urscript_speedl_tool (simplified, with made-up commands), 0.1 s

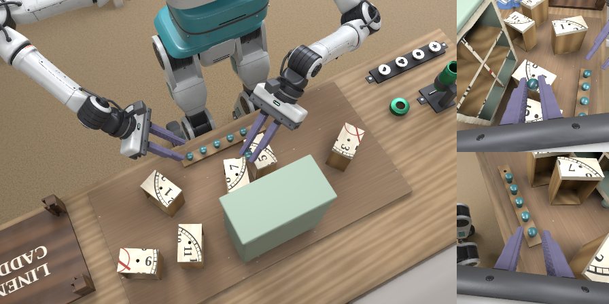R -143 1065 497, 67 74 -2, -3 0 -100, 35. L 42 983 446, -47 69 -55, -76 0 65, 20. Base. Camera 1147, -1 91 42, 100 1 0

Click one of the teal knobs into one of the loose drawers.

right: speedl(in_tool([0.000, 0.000, 0.000, 0.00, 0.00, 0.00]), a=5)
right: rq_move(186)
left: speedl(in_tool([0.051, 0.001, 0.067, 0.00, 0.00, 0.00]), a=5)
left: rq_move(254)
set_base([0.000, 0.000, 0.00])
